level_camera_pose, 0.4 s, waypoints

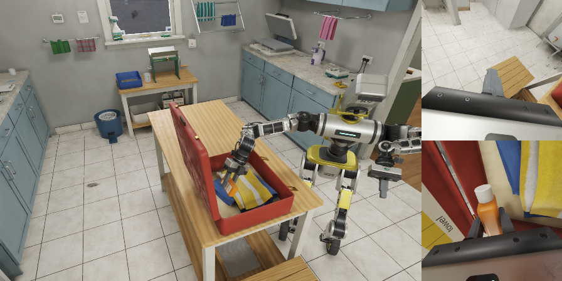R 73 826 863, -40 85 -34, 79 51 33, 31. L 707 781 752, -27 58 -77, -95 0 33, 0. Base. Camera 1818, 0 56 83, 100 1 0
R518706466460585466579551533031 L677695438473558423405500533000 B500500500

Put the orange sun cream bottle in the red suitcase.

R518715456461585465580550533029
